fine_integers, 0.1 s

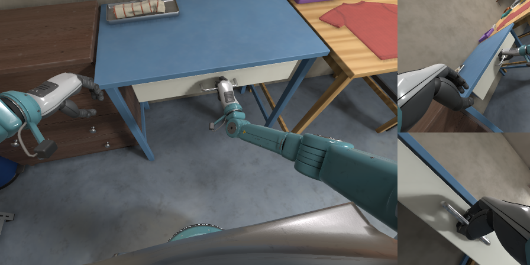R 687 -198 694, 86 0 -50, 50 0 86, 0, tips 14 40 123, 20 46 123, 5 45 122. L 501 179 896, 32 -19 -93, -81 46 -37, 22, tips 15 -28 124, 21 -66 125, 4 -65 125. Base. Head -12 60. Camera 170 -13 1255, 49 -10 -87, -20 -98 0
68731,-19824,69443,15849,15911,9137,0,1373,3999,12291,2045,4551,12291,548,4456,12203,50120,17948,89552,-14659,25184,-4900,2242,1511,-2787,12449,2134,-6553,12513,412,-6503,12513,0,0,0,-2015,10520

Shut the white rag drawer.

69727,-19926,69436,15873,15952,9105,0,1891,6775,10976,1916,3098,11484,523,4104,11993,50202,17944,89497,-14665,25193,-4894,2247,1525,-2838,12456,2098,-6562,12510,415,-6534,12522,-18,1,-1,-1989,10492
